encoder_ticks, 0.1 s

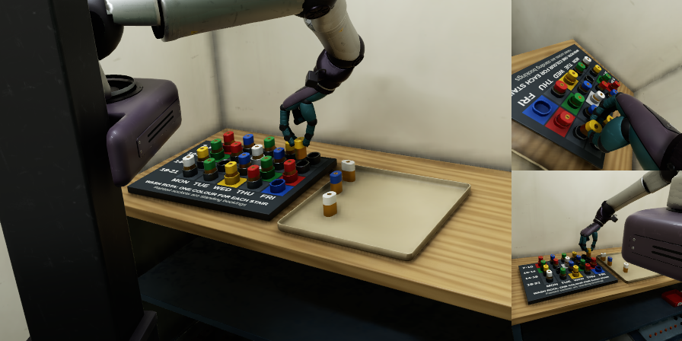R joints 59 89 54 60 -26 58 -98, 568 -215 94, 0 0 -100, 34 94 0, 15, tips 15 32 124, 24 62 125, 6 61 125, -10 43 56, -22 42 51. Torso joints 914. Camera -842 -457 629, 90 22 -39, 20 -98 -9
2723,3060,2668,2735,1750,2705,936,15,15,32,124,24,62,125,6,61,125,-10,43,56,-22,42,51,914

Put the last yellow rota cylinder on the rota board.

2715,3082,2663,2715,1747,2702,923,0,16,45,120,23,55,123,6,54,122,-11,44,55,-21,41,51,914
